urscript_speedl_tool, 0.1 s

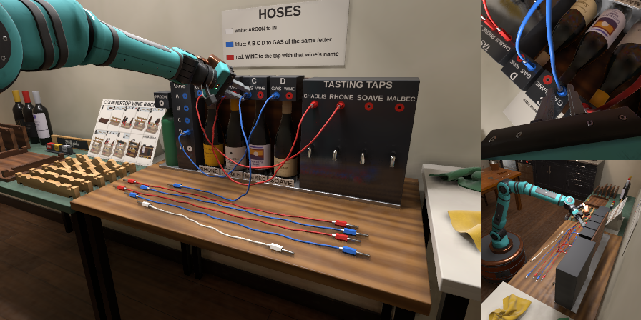R 6 109 979, 77 41 49, -58 76 29, 25. Camera 427, -1 32 95, 100 3 0

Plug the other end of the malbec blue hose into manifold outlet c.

speedl(in_tool([0.086, -0.044, -0.188, -0.40, 0.04, 0.46]), a=5)
rq_move(198)
